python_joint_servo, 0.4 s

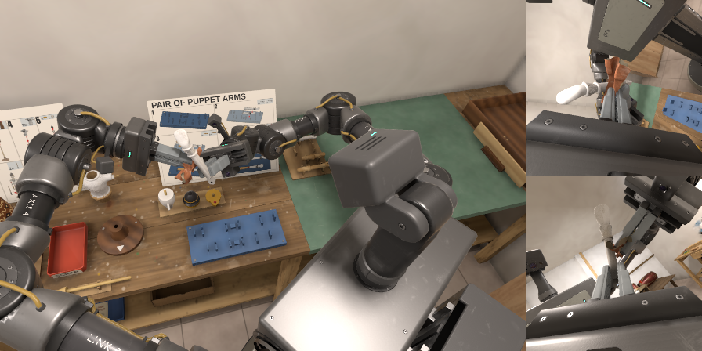R joints 71 33 -87 112 24 37 -61, 420 16 458, -32 82 48, 72 54 -44, 14. L joints 107 26 -101 83 -2 88 2, 451 41 484, -77 -57 -27, 16 24 -96, 2. Torso joints 744. Base. Camera 49 292 1047, 38 -47 -80, -73 -68 5
right.servo_j([1.239, 0.584, -1.512, 1.950, 0.421, 0.653, -1.059])
right.gripper.move(0.014)
left.servo_j([1.863, 0.448, -1.767, 1.445, -0.041, 1.530, 0.033])
left.gripper.move(0.002)
torso.move(0.744)
base.move(0.000, 0.000, 0.000)

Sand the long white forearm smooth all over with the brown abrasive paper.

right.servo_j([1.238, 0.587, -1.512, 1.949, 0.420, 0.651, -1.054])
right.gripper.move(0.000)
left.servo_j([1.866, 0.457, -1.765, 1.464, -0.046, 1.519, 0.034])
left.gripper.move(0.000)
